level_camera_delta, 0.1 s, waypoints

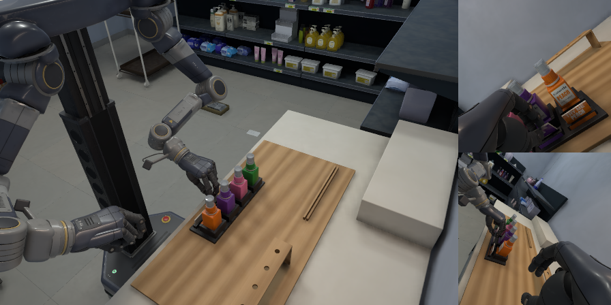R -244 574 435, 27 94 21, 75 -34 56, 33, tips 15 23 124, 23 71 125, 6 71 126, -10 40 66, -21 39 60. L -95 738 718, 36 90 -24, -75 43 50, 0, tips 15 -40 124, 24 -53 125, 6 -54 125, -10 -42 56, -22 -42 51. Base. Camera 803, -3 63 78, 100 5 0

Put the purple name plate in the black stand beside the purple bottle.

R500500500500500500499t500500500i500500500m500500500r500500500l500500500 L500506498499494504500t501491497i499504498m499503499r500501501l500500500 B500500500
